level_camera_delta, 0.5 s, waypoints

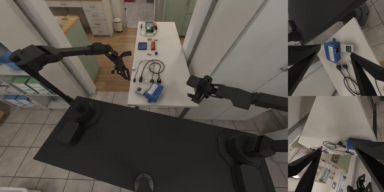R 285 512 396, -20 74 65, -48 50 -72, 66. L -108 512 482, 51 78 -36, -43 59 68, 66. Camera 694, 0 83 56, 100 0 0

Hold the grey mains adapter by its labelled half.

R524519490490545526500 L518536510533554502500
